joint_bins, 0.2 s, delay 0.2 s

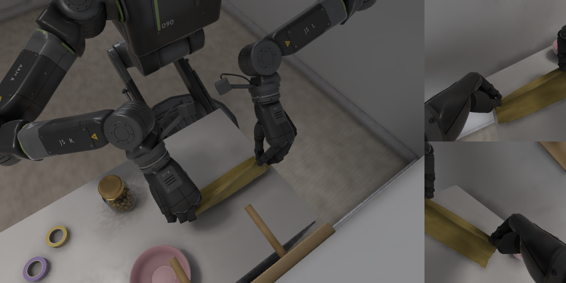R joints 68 60 -54 122 49 -76 53, 522 -242 70, 8 5 -100, 100 5 8, 0, tips 13 48 122, 22 47 125, 1 51 126, -13 47 122, -28 49 109. L joints 105 20 -99 110 47 -71 105, 522 -51 71, 8 -27 -96, -100 0 -9, 0, tips 15 -40 125, 22 -52 126, 4 -49 125, -13 -47 121, -28 -49 109. Torso joints 168. Camera 725 -305 660, -45 27 -85, 57 82 -3

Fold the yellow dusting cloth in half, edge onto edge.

138 110 122 96 143 114 106 0 128 128 128 128 128 128 128 128 128 128 128 128 128 128 128 122 124 132 99 160 137 100 0 129 123 124 128 131 126 128 130 126 128 128 128 128 128 128 128
